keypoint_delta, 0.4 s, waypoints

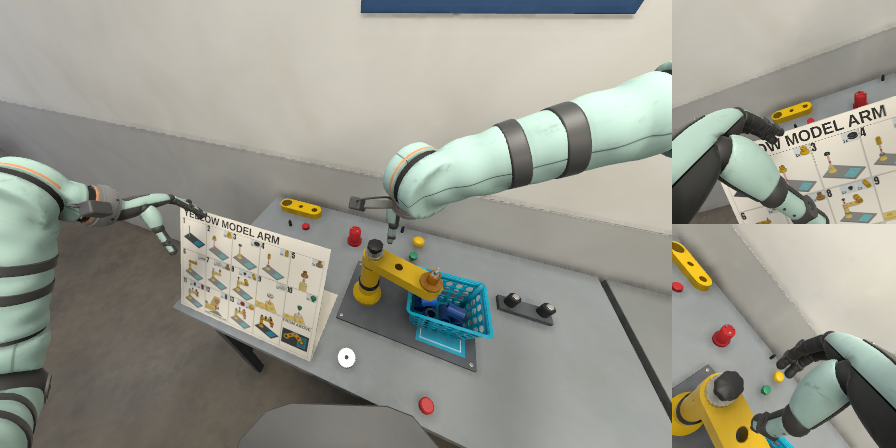R 115 329 328, -1 100 0, 25 1 97, 51, tips 13 7 104, 20 71 105, 5 71 105. L -298 321 313, 42 91 -4, -11 0 -99, 81, tips 13 10 103, 18 -89 104, 3 -90 105. Base. Head 2 40. Camera 631, 0 70 72, 100 0 0

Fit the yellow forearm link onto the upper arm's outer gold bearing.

R498501502500499495502499504t500500500i500500500m500500500 L498501502501500499501500499i500500500 B529558542
